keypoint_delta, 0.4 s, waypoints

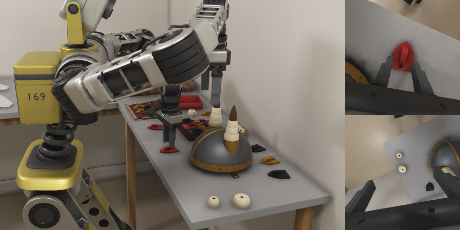R 104 317 967, 0 100 0, -13 0 99, 110. L 0 613 1288, 0 100 0, -46 0 89, 36. Base. Camera 651, 1 37 93, 100 -2 0

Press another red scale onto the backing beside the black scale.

R500500499 L499520500501500500503500500 B500500500
